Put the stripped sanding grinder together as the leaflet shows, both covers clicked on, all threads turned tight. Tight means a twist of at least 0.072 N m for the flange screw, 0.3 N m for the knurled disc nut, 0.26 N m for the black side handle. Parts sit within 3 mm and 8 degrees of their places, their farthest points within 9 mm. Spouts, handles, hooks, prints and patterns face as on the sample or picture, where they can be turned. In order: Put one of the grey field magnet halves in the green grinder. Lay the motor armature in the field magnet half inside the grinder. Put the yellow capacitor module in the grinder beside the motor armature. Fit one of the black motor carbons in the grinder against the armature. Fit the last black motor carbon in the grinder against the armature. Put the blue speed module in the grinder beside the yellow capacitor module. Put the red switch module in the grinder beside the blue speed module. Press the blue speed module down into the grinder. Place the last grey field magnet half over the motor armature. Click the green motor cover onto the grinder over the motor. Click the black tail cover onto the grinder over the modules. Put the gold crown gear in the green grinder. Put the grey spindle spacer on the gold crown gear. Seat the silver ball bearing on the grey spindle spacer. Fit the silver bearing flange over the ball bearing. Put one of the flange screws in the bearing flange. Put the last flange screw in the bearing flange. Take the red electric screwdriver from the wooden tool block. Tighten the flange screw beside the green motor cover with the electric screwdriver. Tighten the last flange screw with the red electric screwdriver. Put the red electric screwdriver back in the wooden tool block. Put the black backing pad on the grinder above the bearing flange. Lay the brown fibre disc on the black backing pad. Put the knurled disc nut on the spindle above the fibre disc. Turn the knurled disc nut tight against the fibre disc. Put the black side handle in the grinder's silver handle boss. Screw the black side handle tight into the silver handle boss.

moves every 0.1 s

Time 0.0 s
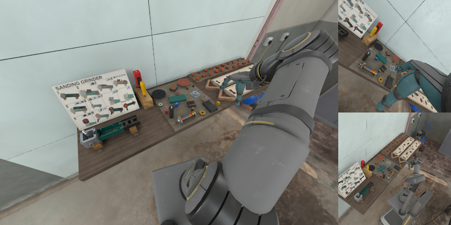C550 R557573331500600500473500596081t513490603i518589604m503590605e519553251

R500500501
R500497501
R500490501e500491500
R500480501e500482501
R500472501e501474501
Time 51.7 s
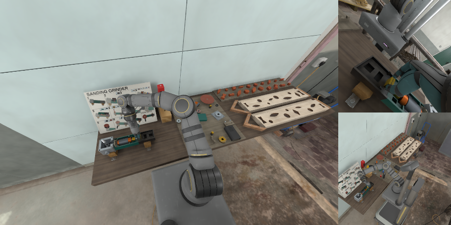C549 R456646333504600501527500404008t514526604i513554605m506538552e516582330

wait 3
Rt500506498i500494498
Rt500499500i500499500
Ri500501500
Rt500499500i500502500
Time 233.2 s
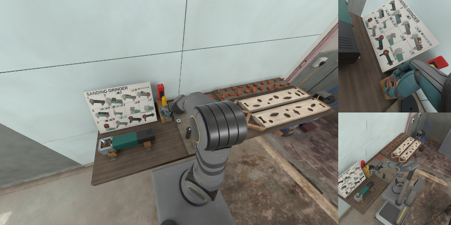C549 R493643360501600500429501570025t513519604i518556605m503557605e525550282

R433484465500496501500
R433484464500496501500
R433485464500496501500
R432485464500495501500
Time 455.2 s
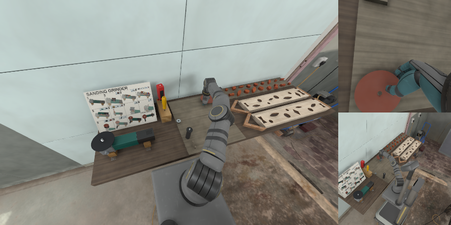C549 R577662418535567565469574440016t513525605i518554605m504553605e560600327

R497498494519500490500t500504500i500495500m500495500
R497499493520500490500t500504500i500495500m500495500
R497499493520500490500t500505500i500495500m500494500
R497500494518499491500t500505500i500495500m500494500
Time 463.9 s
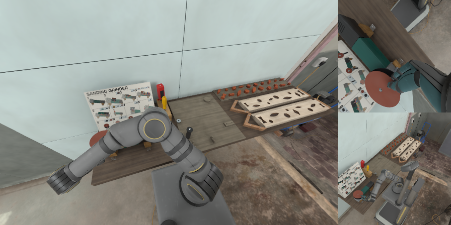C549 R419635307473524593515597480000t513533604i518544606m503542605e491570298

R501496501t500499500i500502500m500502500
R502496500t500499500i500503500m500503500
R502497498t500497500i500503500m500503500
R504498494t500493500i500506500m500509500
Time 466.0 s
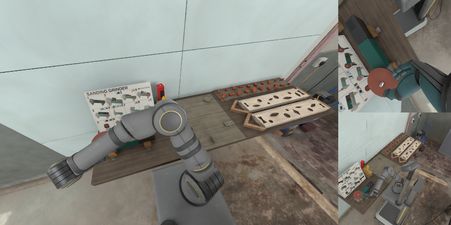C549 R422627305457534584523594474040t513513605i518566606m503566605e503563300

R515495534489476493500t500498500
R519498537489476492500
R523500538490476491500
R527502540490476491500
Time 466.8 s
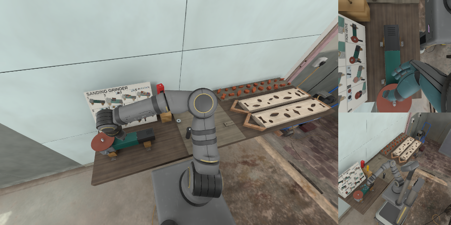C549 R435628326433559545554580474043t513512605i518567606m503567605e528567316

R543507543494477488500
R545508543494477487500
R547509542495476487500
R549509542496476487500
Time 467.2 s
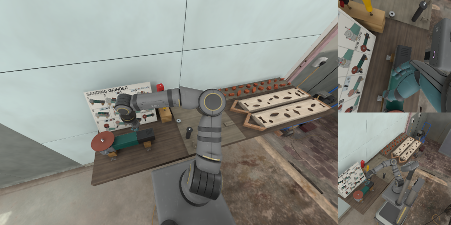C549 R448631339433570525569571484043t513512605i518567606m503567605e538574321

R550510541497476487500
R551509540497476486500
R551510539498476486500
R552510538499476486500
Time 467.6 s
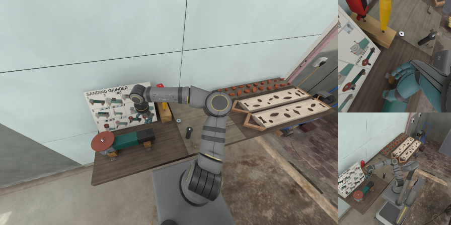C549 R464634350440580506580560501043t513512605i518567606m503567605e546578323

R552511537500477486500e518510501
R552510535501477486500e518509500
R551511532502477486500
R550511529503476486500
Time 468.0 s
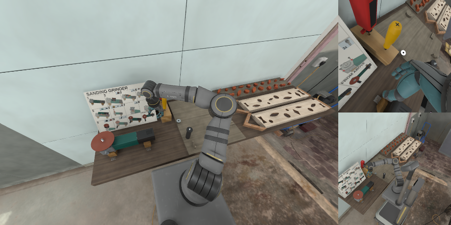C549 R479637361452588493585548522043t513512605i518567606m503567605e551581323

R549512527503476486500
R547512524504476486500
R546513520505476486500
R544514516506476487500
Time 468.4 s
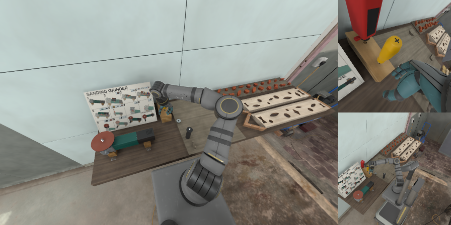C549 R494641368468594487583535545043t513512605i518567606m503567605e557581321

R542515513507477488500
R540517510508477488500
R537519506508477489500e523500485
R533522502509476489500e523501484
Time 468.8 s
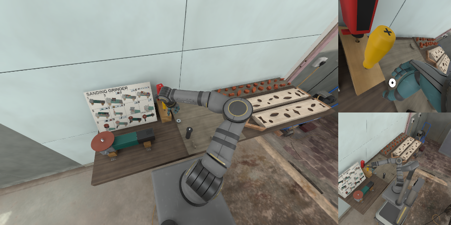C549 R507647372483598488572520566043t513512605i518567606m503567605e563580317

R530524500509477490500
R525527498509478491500
R520528497509480492500
R513527496508483494500
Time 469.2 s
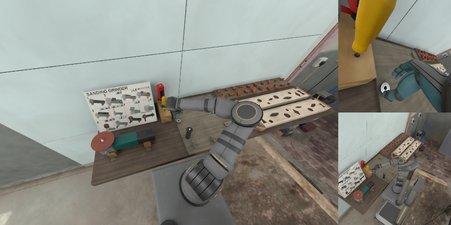C549 R516654372495600495556507582043t513512605i518567606m503567605e569581312

R508522497506487495500
R503515498
hold
hold
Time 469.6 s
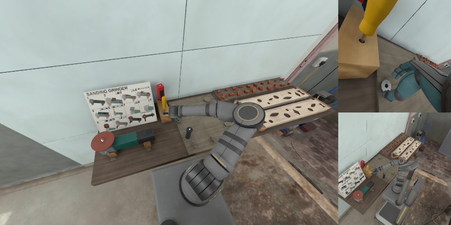C549 R518660371500600500547500588043t513512605i518567606m503567605e570581311

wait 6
R500500500
hold
hold
R500505499
R500509499
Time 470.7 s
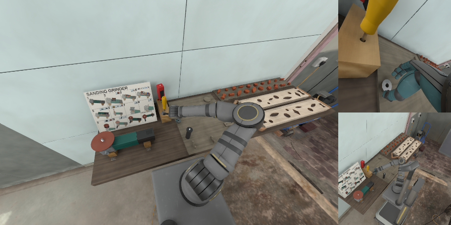C549 R518661371500600500547500588043t513512605i518567606m503567605e570581311

R500514499
R500514500
R500512500
R500509500e502508504
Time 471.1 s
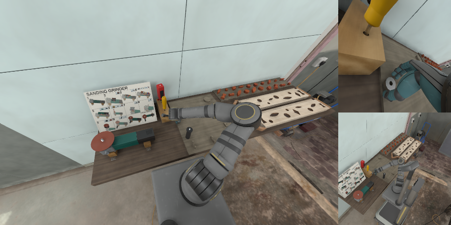C549 R518665371500600500547500588043t513512605i518567606m503567605e570582313

Re502505502
hold
hold
Rt500503500i500497500m500497500
Rt500505500i500495500m500495500
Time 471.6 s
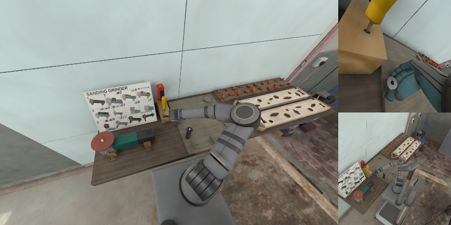C549 R518666371500600500547500588041t513513605i518566606m503566605e570584314

Rt500505500i500495500m500495500
Rt500505500i500494500m500495500
Rt500504500i500494500m500495500
Rt500504500i500494500m500495500
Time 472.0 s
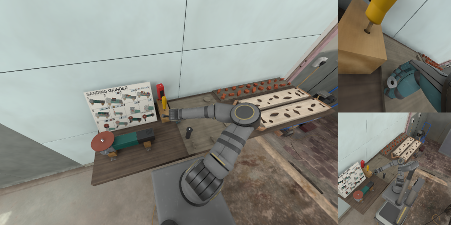C549 R518666371500600500547500588029t513518605i518559606m503559605e570584314

Rt500504500i500494500m500495500
Rt500499500i500499500m500495500
Rt500504499i500496499m500499499
Rt500510498i500494498m500499499
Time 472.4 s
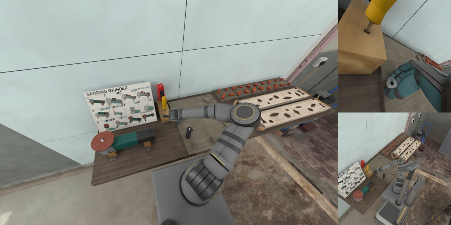C549 R518666371500600500547500588027t513517605i518557606m503557605e570584313

Rt501515497i499492498m500498499
hold
Ri499491498m500496499
hold
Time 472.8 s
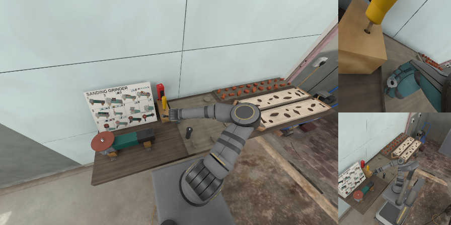C549 R518666371500600500547500588025t513519605i517557606m503557605e570584314

hold
R499490500500497500500
R498478499500494500500
R493465496500488500500
R487458493500482500500e509484476
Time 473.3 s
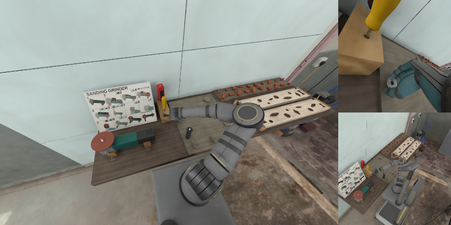C549 R517661370500600500542500591025t513519605i517557606m503557605e571581311

R479458489500477500500t501515496i500489497e510487477
R471462486500474500500
R463467482500472500500
R456472478500472500500
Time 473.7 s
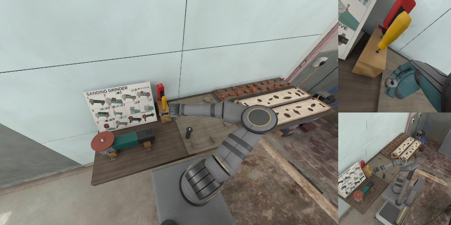C549 R510649367500600500518500598025t512519604i518557606m503557605e573577305

R449476474500472500500
R443479471500472500500e491499510
R438481469500472500500
R434483467500472500500
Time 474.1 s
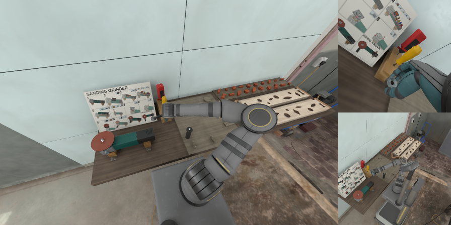C549 R494642358500600501489499599025t512520604i518557606m503557605e571576306

R432484466499473501500
R430484465499473501500
R430484464499474501500
R429485464500474500500e459498525
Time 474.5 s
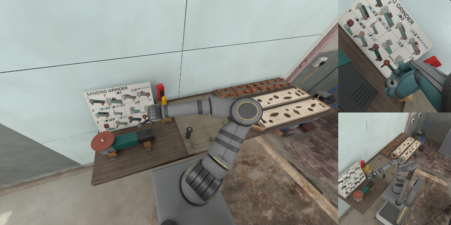C549 R473637348500600500462500592025t512520604i518557606m503557605e562575313

R429485464500474500500
R429486464500474500500t502514497m501496498
R430486464500473501500
R431486464500473501500
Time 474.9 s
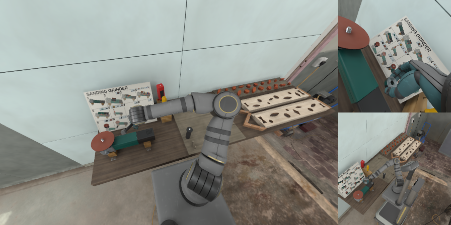C549 R451633337501600500438500579025t513519604i518557606m503557605e547574320

R433487465500473501500
R436488467500472501500
R441490470500472501500
R447491473500472501500e458518511
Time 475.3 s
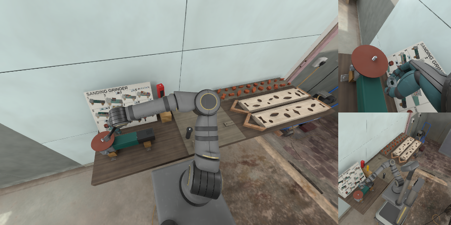C549 R431630327500600500418500558025t513519604i518557606m504557605e532576324

R454493476500472501500
R461495480500473500500
R469498484500474500500
R477502488500476500500
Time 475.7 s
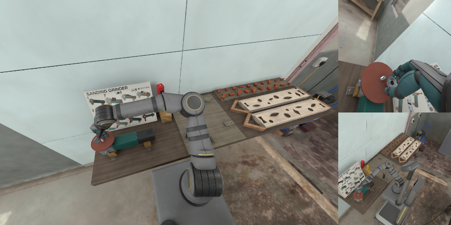C549 R418628320500600501405500532025t513519604i518557606m504557605e521582326

R485505492500480501500
R492507496500485501500
R497506499500491501500
hold
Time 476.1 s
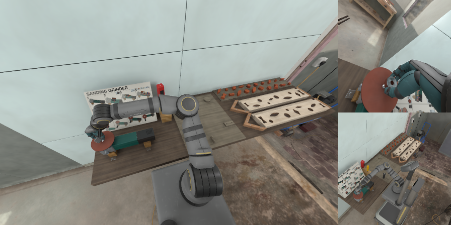C549 R414630318500600501401500514025t513519604i518557606m504557605e518587328

hold
R501500500
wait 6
R502499500
hold
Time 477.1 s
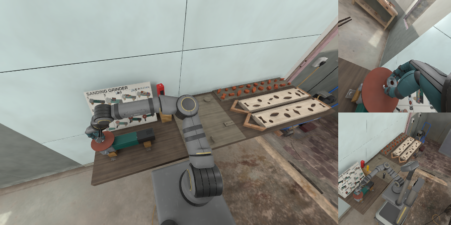C549 R414630318500600501401499513025t513519604i518557606m504557605e518587329

hold
hold
Rt503514496m500496499
hold
R501499501
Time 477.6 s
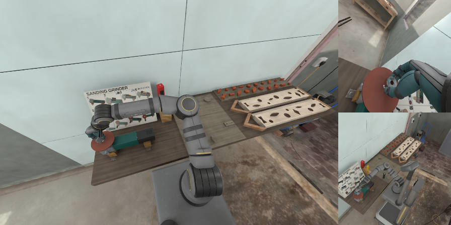C549 R414630318500600501401499513025t514519604i518557606m504556605e519587329

R501499502499500500500
hold
R501503502
R501506502
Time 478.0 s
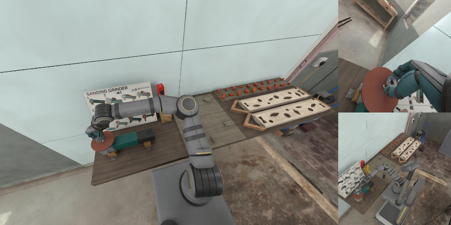C549 R414630318500600500401500513025t514519604i518557606m503556605e519587329

R501509501t500514497m500497499
R501509501
R501508500
R501506500
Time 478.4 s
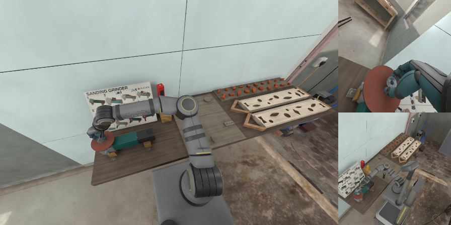C549 R414633318500600500401500513025t514519604i518557606m503556605e519588329

hold
hold
hold
R501501501499514500500
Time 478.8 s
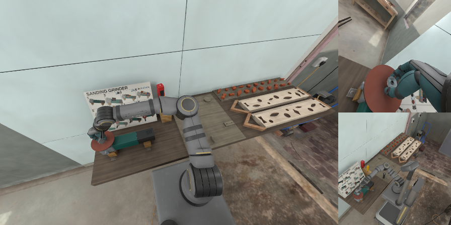C549 R414634318500600500401500513025t513519604i518557606m503556605e519588329

R501501501499528500500
R501501501500541500500e488471482
R501500501500547500500
R501500501500550500500
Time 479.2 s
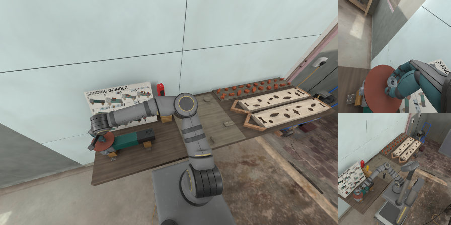C549 R414634318500600499413500550025t512519604i518557606m503557605e516582325

R501500501500548500500t502511498i499492498m500497500
R501500501501536500500t501504500i500497500m500499500
R501500501501522500500t500499500i500501500m500501500
Rt500499500i500501500
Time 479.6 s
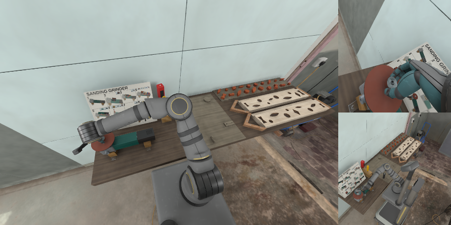C549 R414634318499600499437500577028t512518605i518558606m503558605e510576319

Rt500498500i500502500m500502500
Rt501498500i500503500m500503500
Rt501495500i500507500m500506500
Rt501492500i500509500m500509500
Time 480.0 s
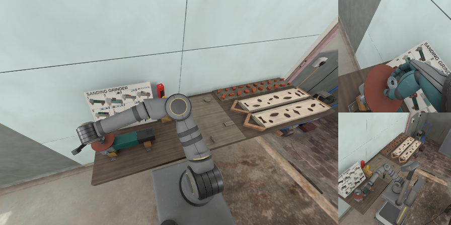C549 R414635318500600500438500579036t512514605i518563606m503562605e509576319

Rt500495500
Rt500497500
hold
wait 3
R497498506
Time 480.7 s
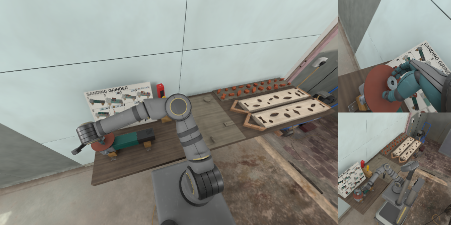C549 R414635318500600500438500579046t512510605i518568606m503568605e509576319

R493497510
R488497509500499500500
R485498505
R483499504501499500500
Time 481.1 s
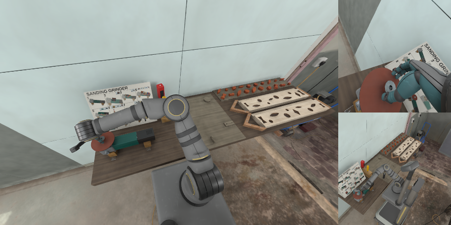C549 R412634320500600499438500578050t511506604i518568606m503568605e507577319

R483500507501499500500t502505500
R486499512t502508500
R490500516500499500500t501511500
R497500519500498500500t499512500
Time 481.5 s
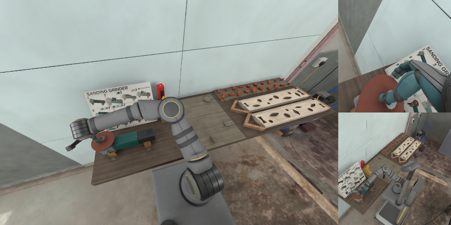C549 R407634322500600500437500578052t517503604i518568606m503568605e503579318

R504500520t496513500
R511500517t493511499
R517500513500498500500
R519500505t489502499
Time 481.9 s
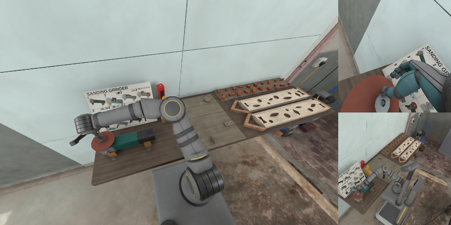C549 R405630327500600500435500576036t517519604i518568606m503568605e502575321

R519500497t491496500e517496505
R515500490500498500500t493493501
R511500486t496490501
R504500483500498500500t500488501
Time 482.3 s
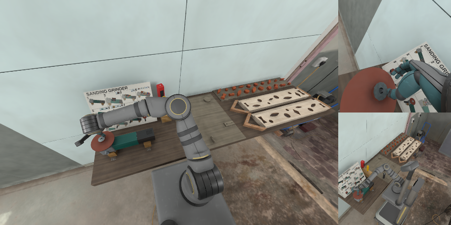C549 R413634324500600500436500577036t507519603i518568606m503568605e509578317

R498500482t502488501
R491500484500498500500t505489501
R486500489t507492501
R483500496t510496501
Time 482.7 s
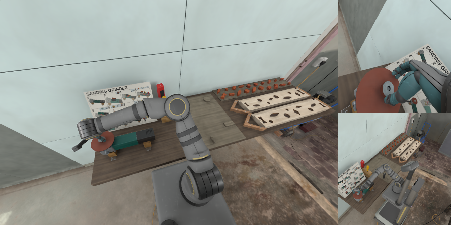C549 R411634321500600500433500574052t505504604i518568606m503568605e507578319

R483500502500499500500t510502501
R486500510t509506501
R490500515500499501500t506509501
R497500518t503512500
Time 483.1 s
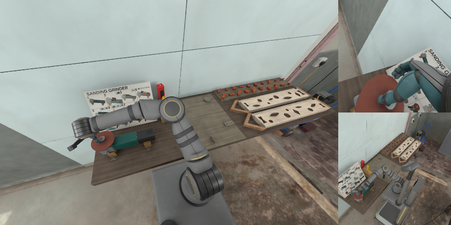C549 R407634322500600500432500574056t518500604i518568606m503568605e504580319

R503500518500498501500t499513500
R511500517t496512500
R516500513t494510500
R519500507501498500500t490506500
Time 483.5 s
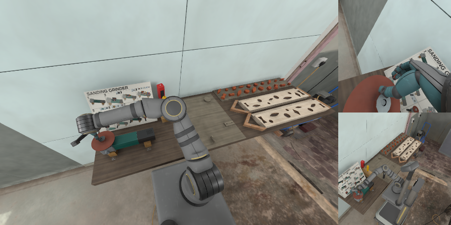C549 R404630326499600500431500572040t525516604i518568606m503568605e503575322

R520501500t488499500
R516501491t488493501
R512501486500498499500t487488501
R505501481t490484502
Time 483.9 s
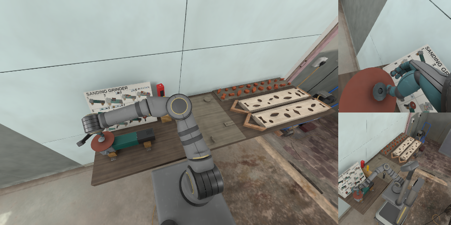C549 R413634324499600500432499573031t510524602i518568606m503568605e510578318

R499501480t496481501
R491500483500498500500t502483501
R487500487t506487501
R488500492t509493501
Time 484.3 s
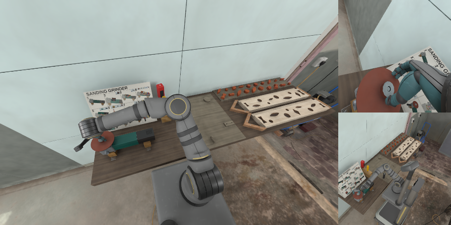C549 R411634321500600500429500570052t502503603i518568606m503568605e508578319

Rt511499501
Rt511504501
Rt508506501
Rt505507500
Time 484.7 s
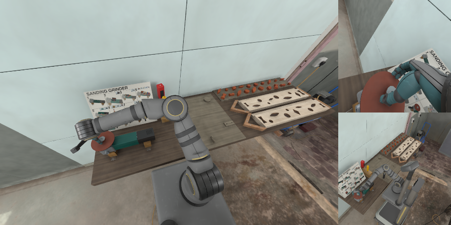C549 R409635320500600500429500570053t514503604i518568606m503568605e506578319

Rt502507500
R500499501t501507500
R496499504500499500500t499506500
R492499507t498506500
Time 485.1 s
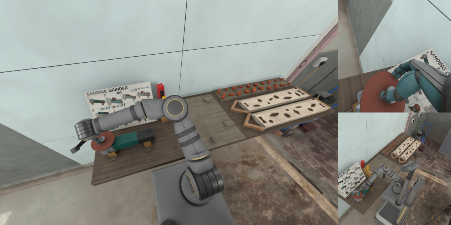C549 R409635320500600500429500570048t517507604i518568606m503568605e506578319

R490499512t497506500
R492499516500499500500t497507500
R498500519500498500500t495507500e501508506
R504500519t494506500
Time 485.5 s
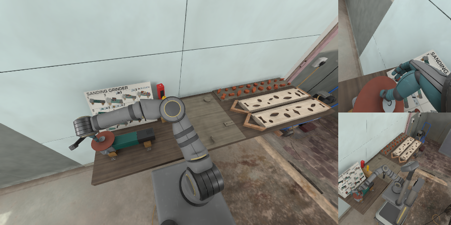C549 R406634323500600500428500569046t519510605i518568606m503568605e504580320

R511500517500498500500t491505500
R516501513t489502500
R519501505500498500500t488497500
R519501497t491493500
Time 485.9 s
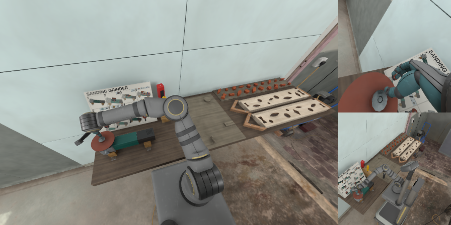C549 R409635326500600500428500570036t512520604i518568606m503568605e508581319

R516500490500498500500t494490500
R511500485500498500500t498489500
R504500483t501488500
R498499482500498500500t504489500
